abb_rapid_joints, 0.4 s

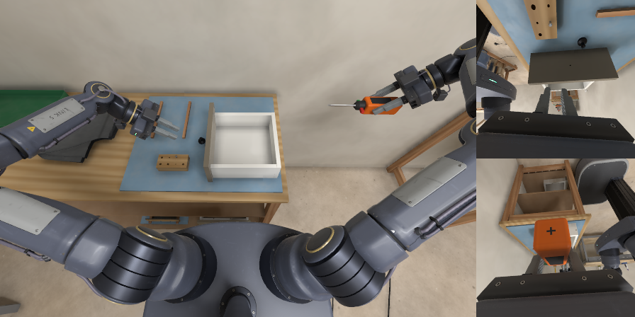R joints 44 44 24 45 5 104 66, 505 -427 280, 0 69 -72, -100 0 0, 42. L joints 64 49 68 96 162 -65 -95, 454 215 203, -1 -74 -67, 99 -11 11, 21. Torso joints 569. Base. Head 0 60. Camera 40 0 746, 50 0 -87, 0 -100 0
T_ROB_R: MoveAbsJ [44.4,43.5,24.0,45.3,5.3,103.9,65.9], vmax, fine, tool0;
T_ROB_R: g_MoveTo 41.7;
T_ROB_L: MoveAbsJ [63.9,49.2,67.8,95.8,161.7,-65.0,-95.4], vmax, fine, tool0;
T_ROB_L: g_MoveTo 20.9;
Set_torso [568.9];
Set_base [0.0,0.0,0.0];
Set_head [0.1,59.9];

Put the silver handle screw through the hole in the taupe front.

T_ROB_R: MoveAbsJ [44.4,43.5,24.0,45.2,5.3,104.0,66.0], vmax, fine, tool0;
T_ROB_R: g_MoveTo 31.7;
T_ROB_L: MoveAbsJ [71.0,61.1,73.0,91.7,156.1,-70.6,-89.8], vmax, fine, tool0;
Set_base [0.0,-0.2,0.0];
